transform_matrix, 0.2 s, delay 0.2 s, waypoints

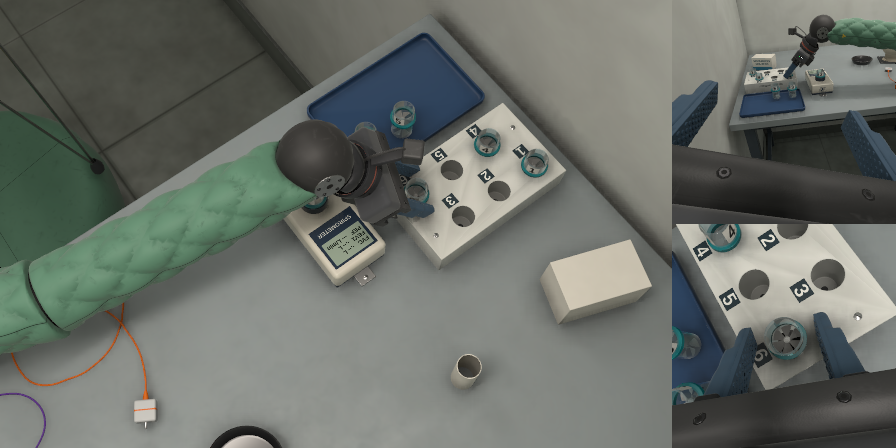R 890 -207 58, 60 21 -77, 33 -94 0, 52. L 548 268 265, 59 -80 -7, -78 -54 -31, 110. Camera 829 -683 1076, -4 38 -92, 100 6 -1
right matrix: 0.726 0.334 0.601 0.890 0.260 -0.943 0.209 -0.207 0.636 0.005 -0.772 0.058; gripper: 0.052
left matrix: -0.213 -0.779 0.590 0.548 -0.241 -0.543 -0.804 0.268 0.947 -0.314 -0.072 0.265; gripper: 0.110

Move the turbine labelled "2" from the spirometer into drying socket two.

right matrix: 0.727 0.334 0.599 0.891 0.261 -0.943 0.209 -0.207 0.635 0.004 -0.773 0.066
left matrix: -0.214 -0.779 0.590 0.547 -0.241 -0.543 -0.804 0.268 0.947 -0.314 -0.072 0.265
